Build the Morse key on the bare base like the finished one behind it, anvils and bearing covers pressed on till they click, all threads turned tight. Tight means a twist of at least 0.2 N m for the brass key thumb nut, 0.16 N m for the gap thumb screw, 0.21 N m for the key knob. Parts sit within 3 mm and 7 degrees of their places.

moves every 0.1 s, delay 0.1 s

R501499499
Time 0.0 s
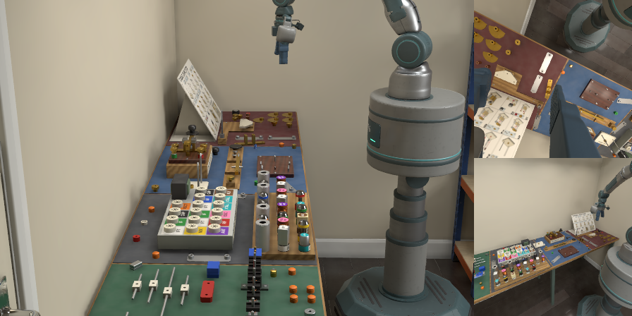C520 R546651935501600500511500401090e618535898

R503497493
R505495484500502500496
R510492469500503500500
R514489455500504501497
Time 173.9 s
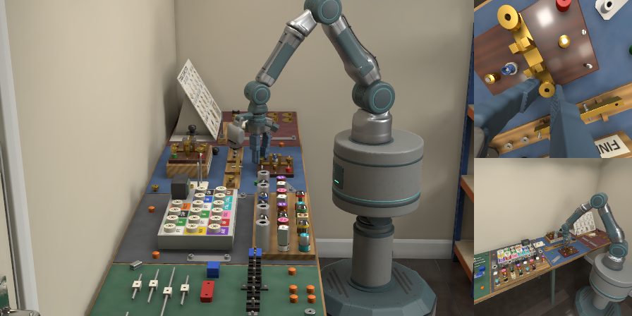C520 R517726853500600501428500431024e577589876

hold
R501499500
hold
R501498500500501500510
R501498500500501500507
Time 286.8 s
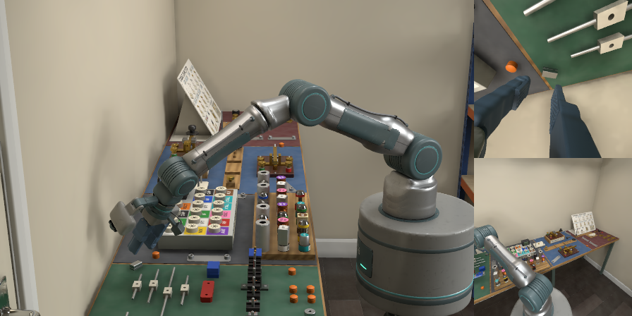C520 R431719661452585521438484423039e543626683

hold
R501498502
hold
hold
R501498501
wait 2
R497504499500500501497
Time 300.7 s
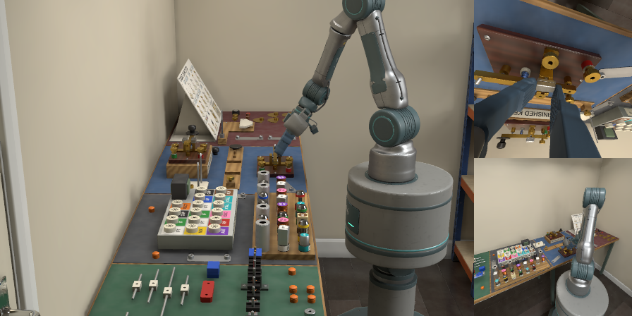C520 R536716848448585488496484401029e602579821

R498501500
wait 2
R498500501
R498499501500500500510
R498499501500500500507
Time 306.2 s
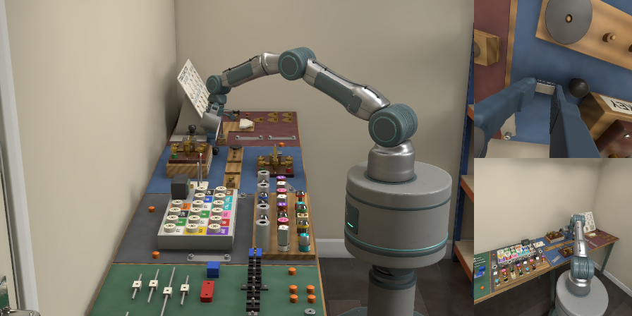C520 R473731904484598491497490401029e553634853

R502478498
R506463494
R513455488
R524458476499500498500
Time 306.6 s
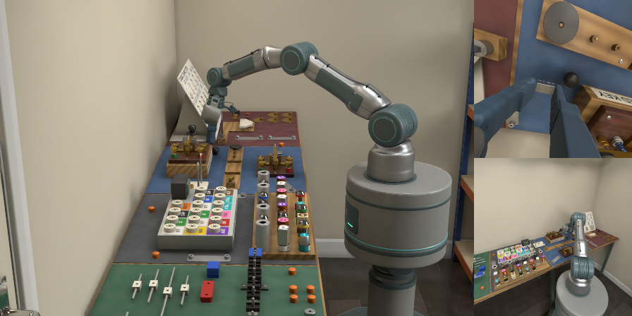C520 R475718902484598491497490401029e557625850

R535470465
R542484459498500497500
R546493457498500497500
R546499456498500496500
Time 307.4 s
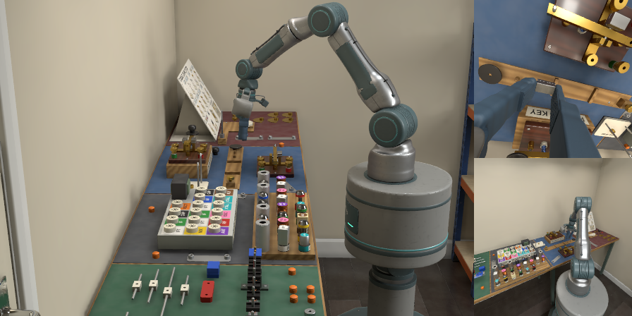C520 R509710867491599487496487401029e579591829

R545500457498501496500
R539501462
R532502469499500498500
R520507481
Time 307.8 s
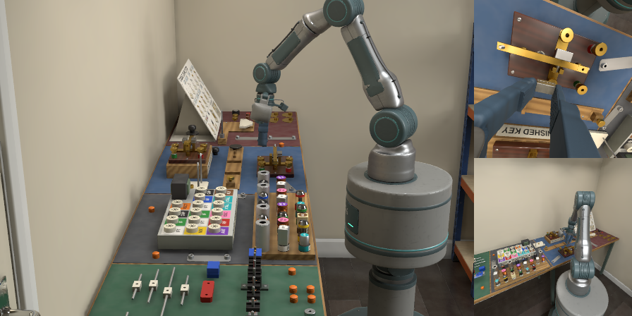C520 R524710853494599486494486401029e587584821

R509510491
R503508497499500499500
hold
hold
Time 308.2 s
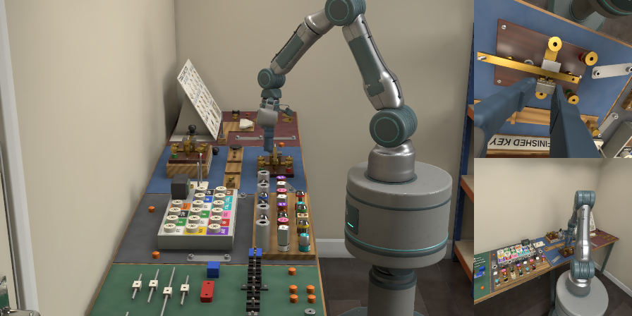C520 R528714849496599485494485401029e588583820

hold
R500500500
R500502501
R499504501
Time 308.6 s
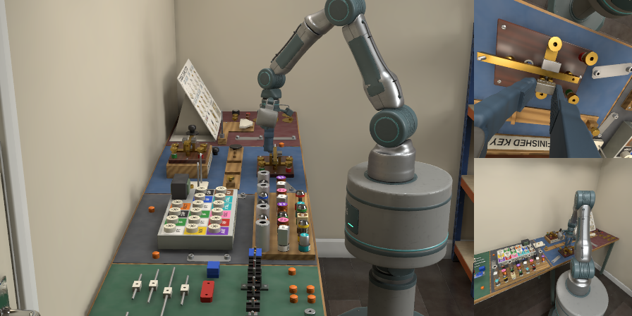C520 R528714849496599485494485401029e587584820

R500504500
R501503499
R501502499
R501501499
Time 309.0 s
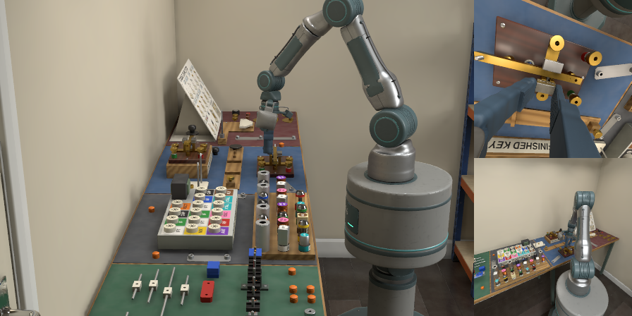C520 R527716849496599485494485401029e586584821

R501501499
R501501499
R501499499
hold
hold
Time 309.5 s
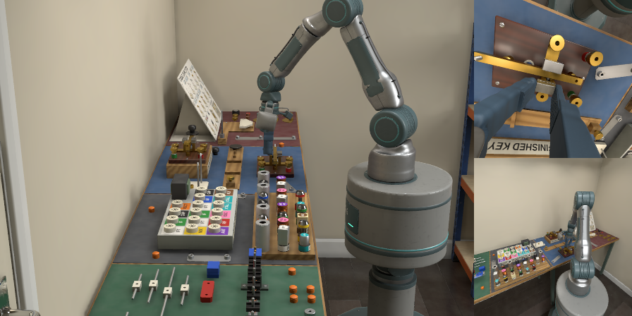C520 R527717849496599485494485401029e586584821

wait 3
R502499498
R503499497
R504499496
R504499497
hold
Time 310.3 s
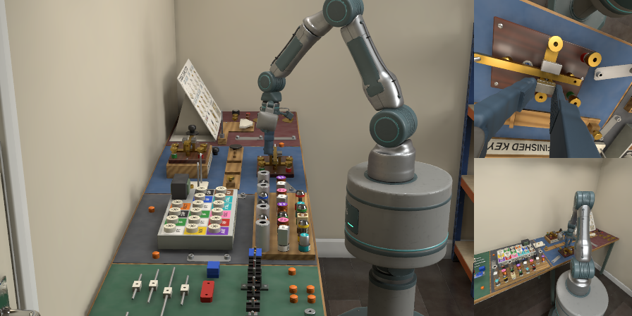C520 R528716849496599485494485401029e586584821

R502500498
hold
R501501499500501501500
R501502499503500507500
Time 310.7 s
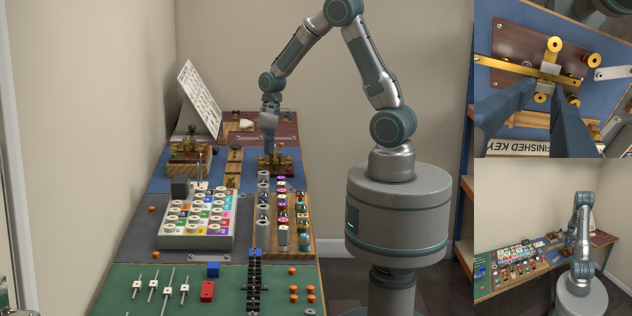C520 R528717849495599486494485401029e587584821

R501501500505500512500
R501500500504500509500
hold
hold
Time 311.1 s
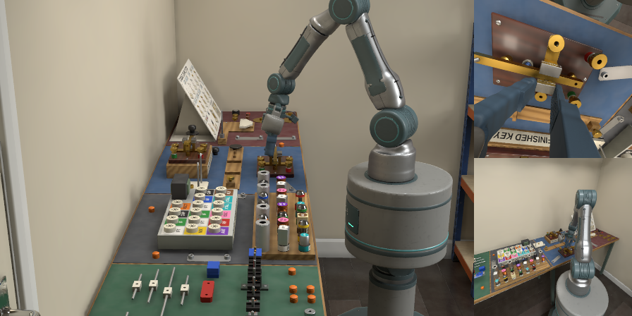C520 R528717849484598491496490401029e590582819

R500502501
R500504501
R500505501
R500506501
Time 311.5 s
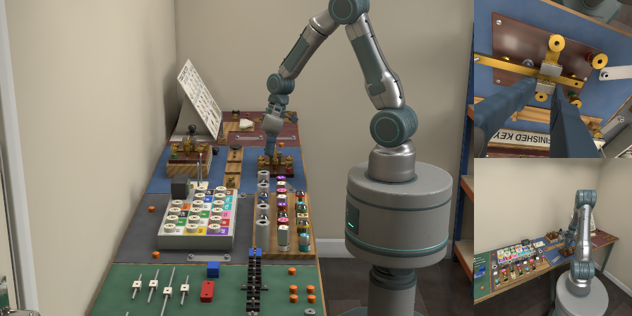C520 R528717849484598491496490401029e590582819

R500507501
R500507501
R500508501
R500507501
R500505501
R500502501
R500500501
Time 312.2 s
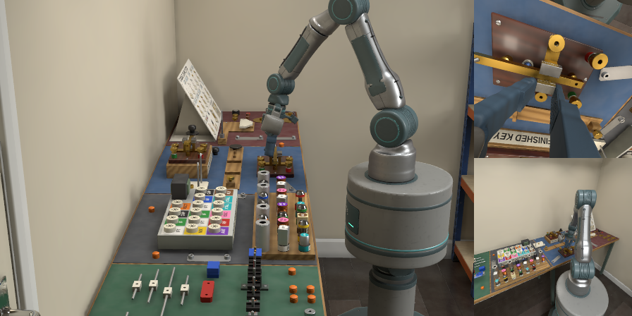C520 R528718849484598491495490401029e590582819

R500499501
hold
hold
R501499500
hold
hold
hold
R501499499
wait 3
R501499499500500500510
R501499499500500500507
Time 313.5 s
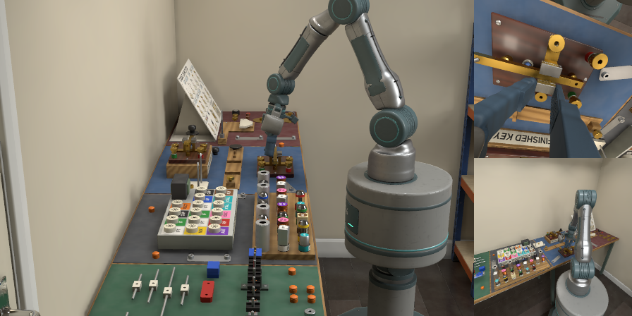C520 R528718849484598491495490401029e590582819

hold
hold
R501498500
R500498500
R500495499
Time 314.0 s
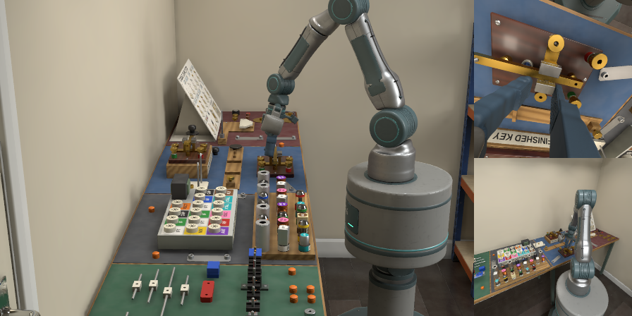C520 R528718848484598491495490401037e590582819

R500488499
R498481495
R490481483501498499500
R480485469502495497500
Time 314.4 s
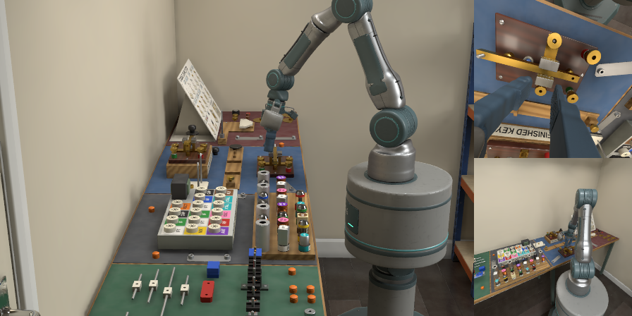C520 R526712846485598491496490401037e593580815

R472492457503493496500
R468497451503492496500
R466499448503491496500
R466499448503491496500
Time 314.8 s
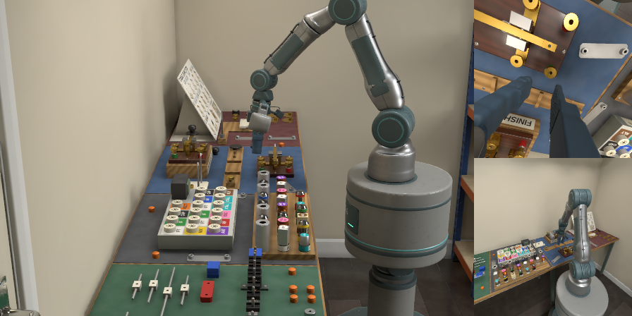C520 R514710830491599494505495400037e588581810

R466499448503492496500
R467499450503492496500
R472502456502493497500
R478506466501494498500
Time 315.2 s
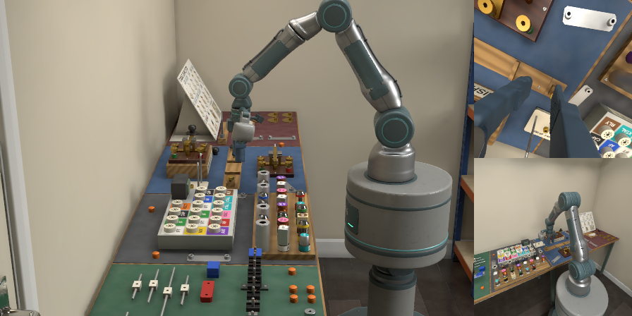C520 R500710809498600499517499402037e577585801

R487510481
R495512492500499500500
R500508498
hold
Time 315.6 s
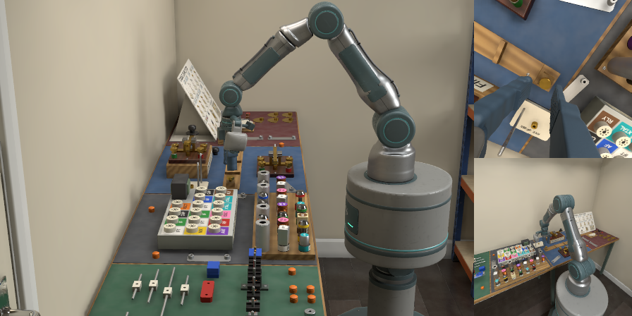C520 R495715801500600500521500402037e569589797

hold
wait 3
R501499501
hold
hold
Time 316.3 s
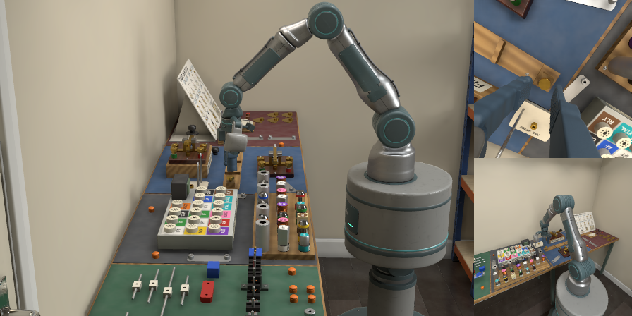C520 R495715802500600500521500402037e569590797

hold
R500506500500500500496
R500512501
R500517501
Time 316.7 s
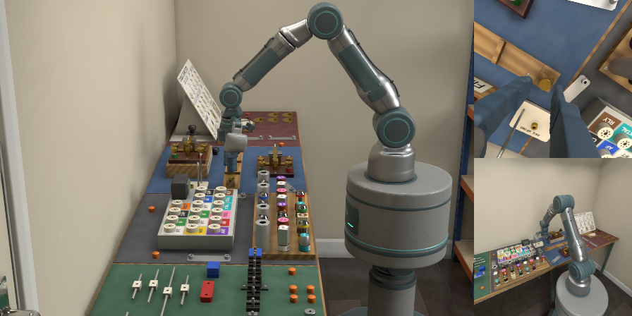C520 R495716802500600500521500402037e568590797

R500518500
R501516499
R501512500500499501496
R501506501
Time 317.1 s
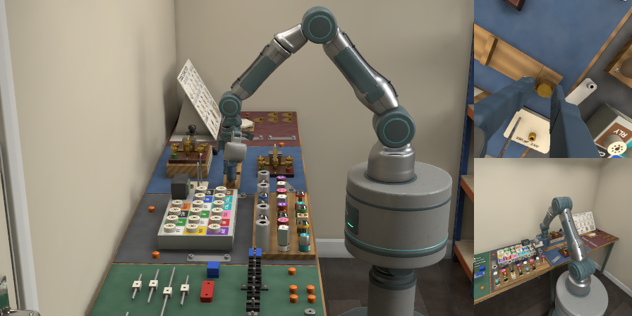C520 R494724802500600500521500402029e564594798

R500501502
R500499502
hold
hold
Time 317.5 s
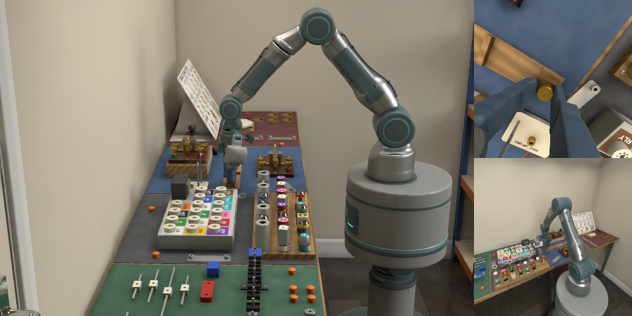C520 R494726803500600500522500402029e563594798

R501498500500500500490
hold
hold
hold
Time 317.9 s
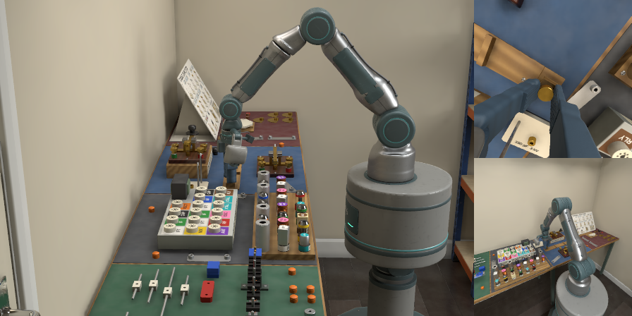C520 R494726803500600500522500402023e563594798

hold
R501499499500500500494
hold
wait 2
R501489500
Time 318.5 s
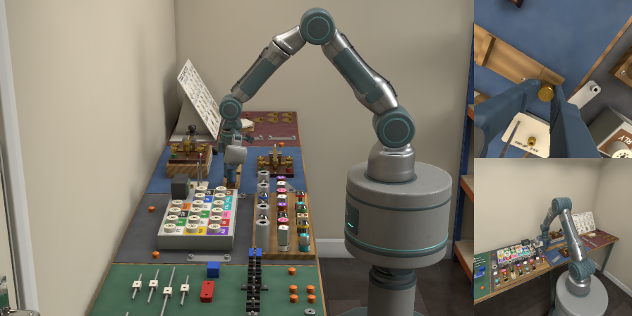C520 R494726803500600500522500402023e563594798

R502479501500499500500
R511475508501493500500
R522479518501485500500
R534482529500475500500
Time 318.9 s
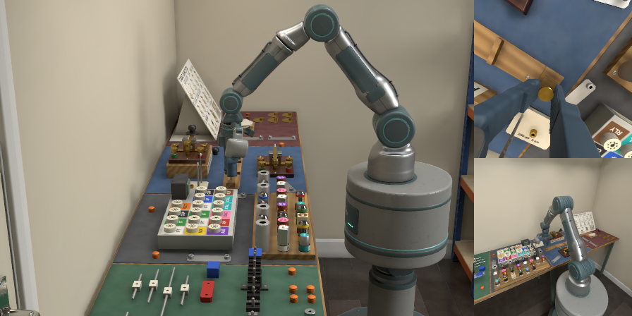C520 R497718805500600500529501404023e570589799

R543483537500467500500
R547484541501464499500
R549484542501463499500
R549484541501463499500
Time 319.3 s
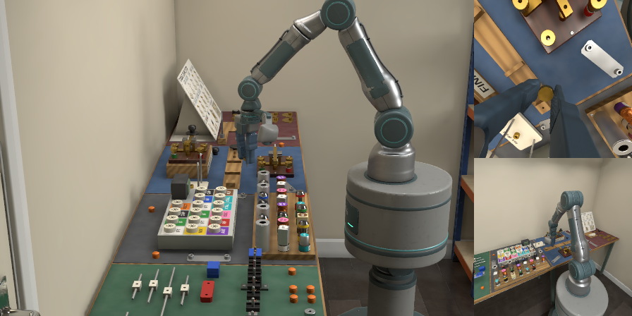C520 R515712820499600500569500428023e586581805

R548486540501464499500
R542494535502468499500
R533503528502474499500
R519510517501485499500
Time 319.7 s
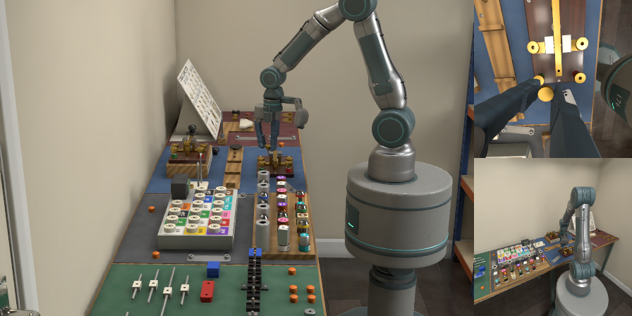C520 R532707834499600499594501465023e596577807

R508513507501494499500
R502510501
hold
hold
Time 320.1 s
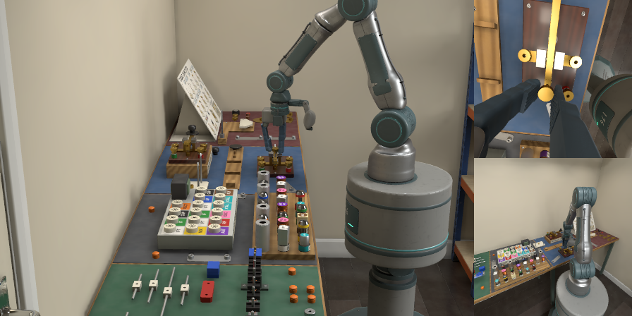C520 R536713839500600500598500479023e595578810

hold
hold
R501500499
R501501499
R501503499
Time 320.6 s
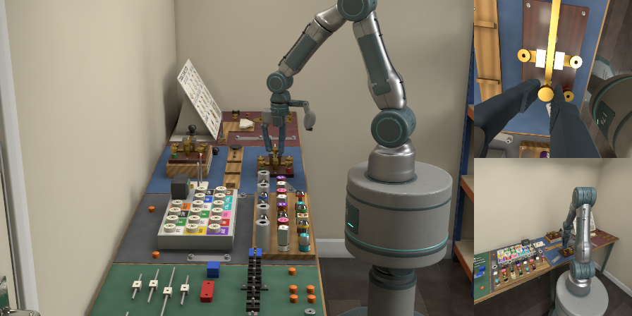C520 R537713839500600500598500478023e595578810

R501504499
R501504499
R501504499
R501504499
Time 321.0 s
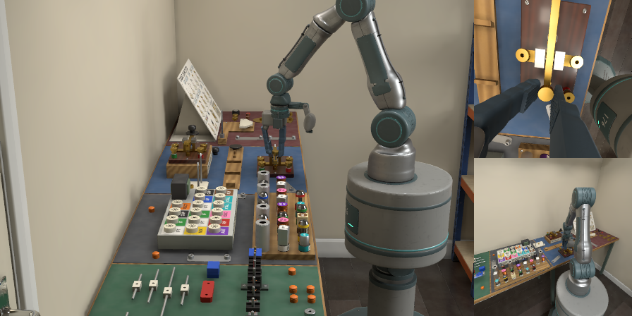C520 R537715839500600500598500478023e594579810

R501505499
R500504500
R500502500
hold
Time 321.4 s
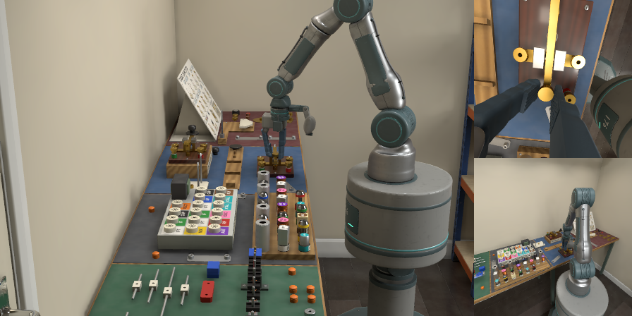C520 R536717839500600500598500478023e592580811

hold
hold
hold
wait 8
R501498498500514501500
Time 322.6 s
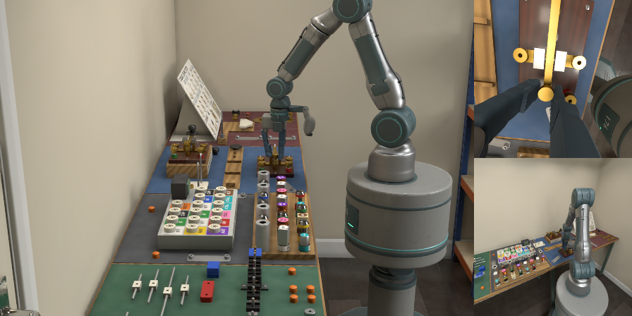C520 R536717839500600500598500478023e592580811

R500498497500529501500
R499498495500543500500
R498498495500553500500
R497499495500558501500
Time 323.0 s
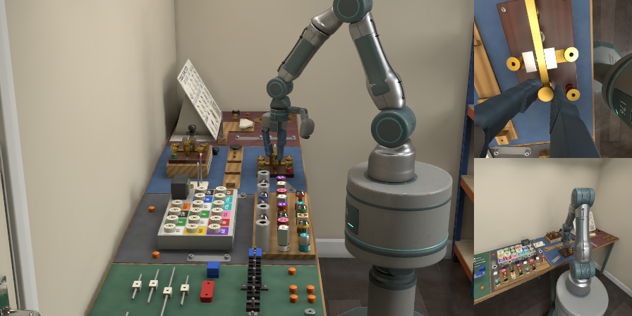C520 R536717838500600500583500444023e592579811

R497499496500558501500
R497498497499549501500
R498498498499537501510
R499498499500520501503
